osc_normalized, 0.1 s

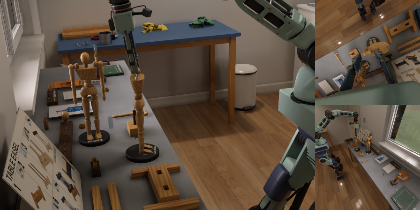R 562 -246 322, -14 3 -99, 21 98 0, 48. Base. Camera 758 1118 723, -18 -91 -37, -98 21 -5

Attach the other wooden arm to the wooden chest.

[0.000, -0.017, 0.078, -0.004, -0.034, 0.007, 0.31, 0.000, 0.000, 0.000]
